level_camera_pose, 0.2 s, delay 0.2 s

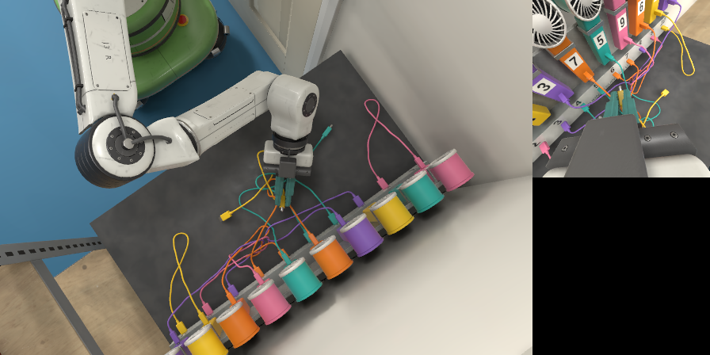R 40 971 52, -7 61 -79, -100 0 9, 10. Base. Camera 1124, 0 100 10, 100 0 0
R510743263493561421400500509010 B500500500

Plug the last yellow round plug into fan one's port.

R524746267512572432401500483000
